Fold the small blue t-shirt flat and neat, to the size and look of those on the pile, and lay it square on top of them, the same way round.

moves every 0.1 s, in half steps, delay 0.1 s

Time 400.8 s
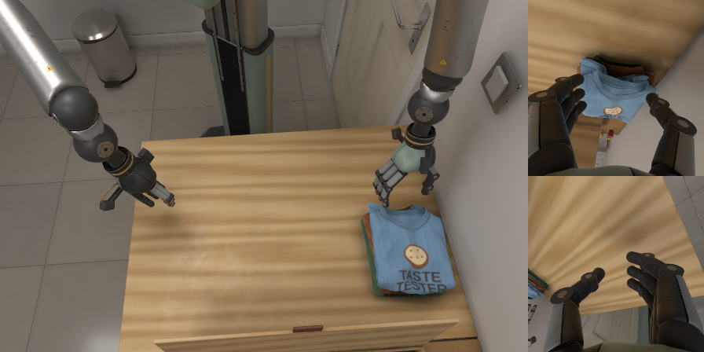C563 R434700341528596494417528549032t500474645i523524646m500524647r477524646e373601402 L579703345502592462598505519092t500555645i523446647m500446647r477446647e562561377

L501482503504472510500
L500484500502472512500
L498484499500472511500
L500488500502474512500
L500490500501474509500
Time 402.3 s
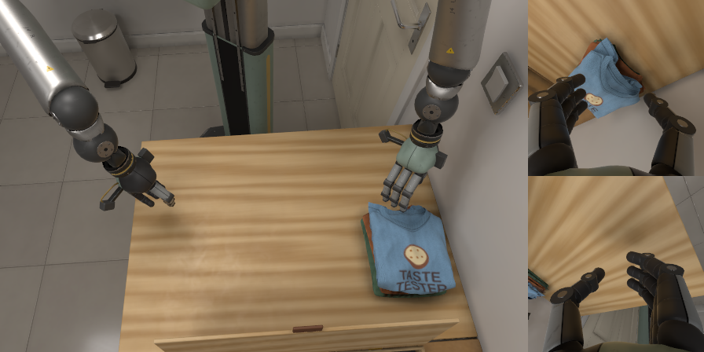C563 R434700341528596494417528549032t500474645i523524646m500524647r477524646e373601402 L579698344502594466568524569081t500549645i523451647m500450647r477451647e562556382

L500502500499468513500t500495500i500511500m500511500r500511500
L499502497499466513500t500496500i500512500m500511500r500511500
L498502499499464513500t500495500i500512500m500511500r500511500
L498504499499464513500t500493500i500512500m500512500r500512500
L501506498498466510500t500491500i500507500m500512500r500512500
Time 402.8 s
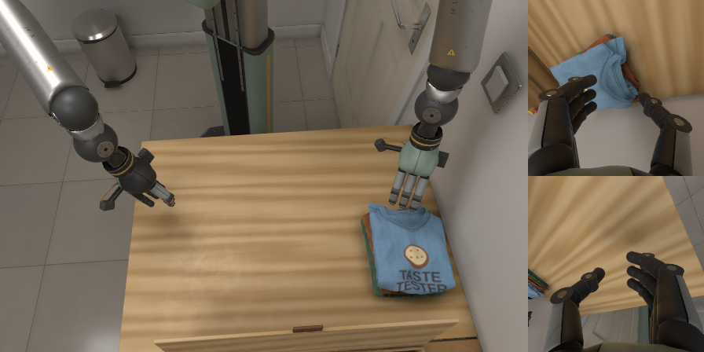C563 R434700341528596494417528549032t500474645i523524646m500524647r477524646e373601402 L579699343502594466540531586059t500542645i523468647m500466647r477466647e564558384

L501508496498466510500t500489500i500506500m500506500r500506500
L499512497499468513500t500488500i500504500m500505500r500505500
L499516497499470513500t500498499i500503499m500502499r500503499
L500516496498472510500t500496499i500505499m500505499r500504499
L501514496499476508500t500497500i500501500m500501500r500501500
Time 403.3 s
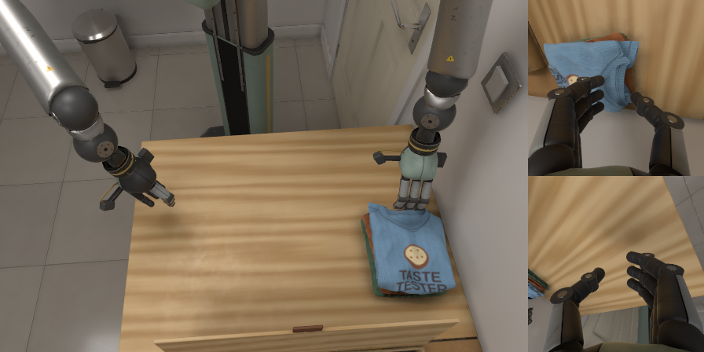C563 R434700341528596494417528549032t500474645i523524646m500524647r477524646e373601402 L579703341501594466508534594038t500531645i523476647m500475647r477476647e567562384

L499512497500480506500t500499500
L500506500500488504500t500496500i500501500m500501500r500501500
L499500502t500499500i500499500m500499500r500499500
Li500500499m500501500r500500499
Lt500498500i500499500m500499500r500499500
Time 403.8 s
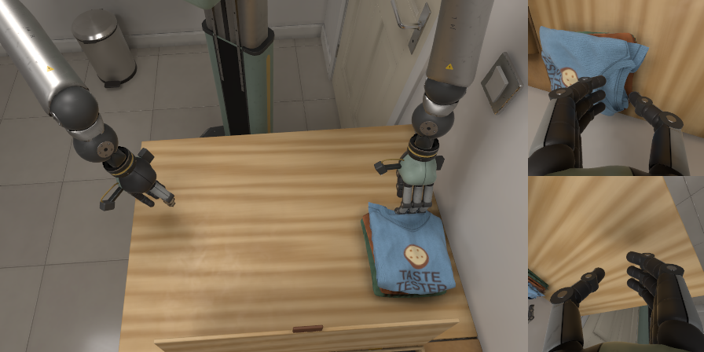C563 R434700341528596494417528549032t500474645i523524646m500524647r477524646e373601402 L579705340501594466495534594034t500528645i523477647m500477647r477477647e567564384

L499500502
L501514498498500499500t500498500
L502530494496500499500
L503538493494500500500
L505536493
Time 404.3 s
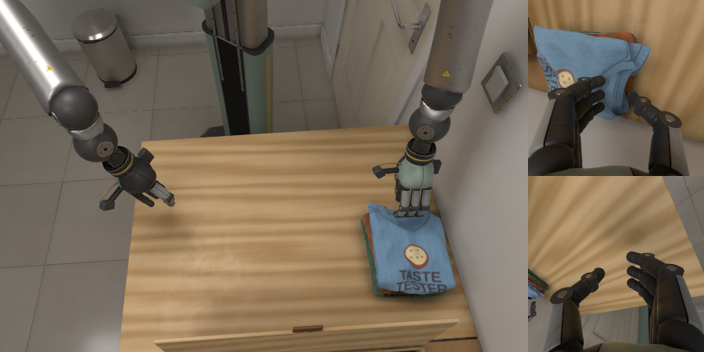C563 R434700341528596494417528549032t500474645i523524646m500524647r477524646e373601402 L580711338502593463495537593033t500526645i523476646m500476647r477476647e569570382

L503532497
L501526498
L500514500
hold
hold
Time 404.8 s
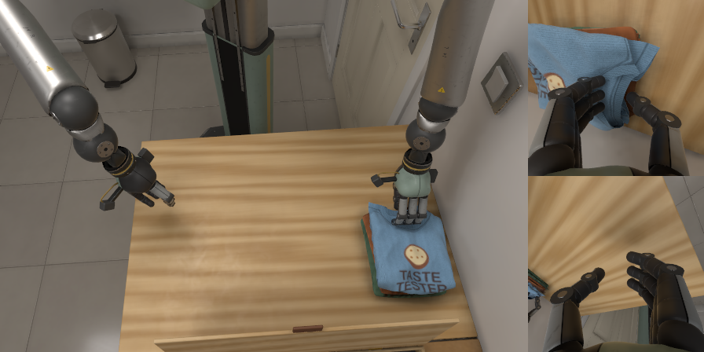C563 R434700341528596494417528549032t500474645i523524646m500524647r477524646e373601402 L580717337502593463495537593032t500525645i523476646m500476647r477476647e569575380

hold
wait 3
L499498504494500500500t500497500i500503500m500504500r500504500
L499498504492500499500t500496500i500505500m500505500r500505500
L499500504492500499500t500496500m500505500r500505500
L500500504489500500500t500496500i500505500m500505500r500505500
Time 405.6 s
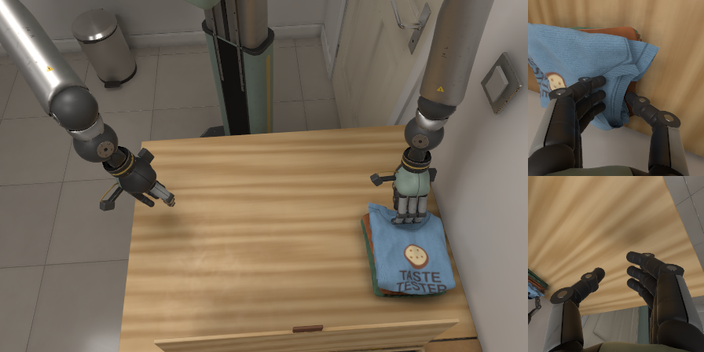C563 R434700341528596494417528549032t500474645i523524646m500524647r477524646e373601402 L580717337502591460495541591026t500523645i523479647m500479647r477479647e569576380

L500500504489500500500t500496500i500504500m500504500
L500500504490500498500t500498500i500501500m500502500r500502500
L499500504490500498500t500495499i500503499m500503499r500503499
L499500504491500501500t500493498i500504499m500504499r500504499
hold
